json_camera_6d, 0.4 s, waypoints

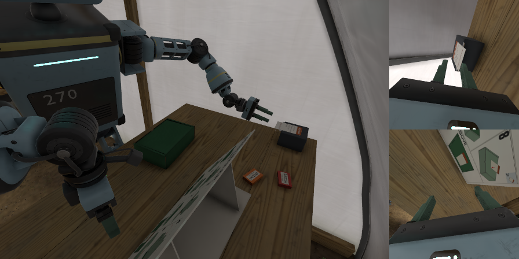R -195 182 394, -1 83 56, 60 46 -66, 94. L 366 -63 885, 83 45 -32, -17 76 63, 32. Base. Camera 544, 1 -83 -56
{"right": {"position": [-0.195, 0.182, 0.394], "rotation": [0.801, -0.327, 0.502, 0.599, 0.455, -0.659], "gripper": 0.094}, "left": {"position": [0.366, -0.063, 0.885], "rotation": [-0.526, 0.475, -0.706, -0.167, 0.756, 0.633], "gripper": 0.032}, "base": [0.000, 0.000, 0.000]}

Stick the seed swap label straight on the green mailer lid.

{"right": {"position": [-0.194, 0.183, 0.394], "rotation": [0.801, -0.327, 0.502, 0.599, 0.456, -0.658], "gripper": 0.094}, "left": {"position": [0.403, -0.026, 0.885], "rotation": [-0.532, 0.466, -0.707, -0.171, 0.759, 0.629], "gripper": 0.032}, "base": [0.000, 0.000, 0.000]}
